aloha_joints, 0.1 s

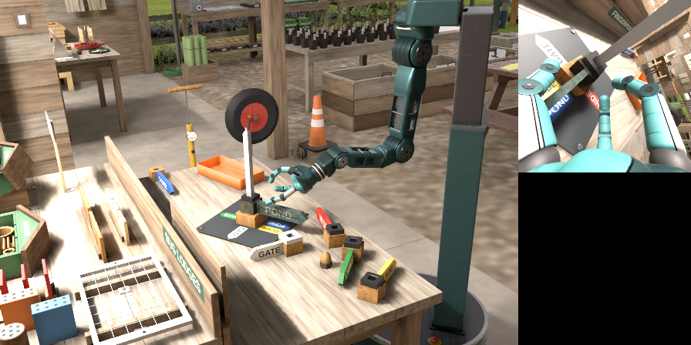R joints -49 1 102 -10 -42 100, 487 284 145, 93 -4 -37, 9 -94 32, 65, tips 0 -80 152, 19 11 152, -19 11 152. Torso joints 636. Base. Camera -121 1880 892, 36 -86 -38, -93 -37 -5
[-0.851, 0.010, 1.781, -0.170, -0.740, 1.753, 0.44, 0.000, -0.080, 0.152, 0.019, 0.011, 0.152, -0.019, 0.011, 0.152, 0.636, 0.000, 0.000, 0.000]

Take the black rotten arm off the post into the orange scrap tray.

[-0.825, 0.096, 1.691, -0.221, -0.732, 2.150, 0.44, 0.000, -0.080, 0.152, 0.019, 0.011, 0.152, -0.019, 0.011, 0.152, 0.636, 0.000, 0.000, 0.000]
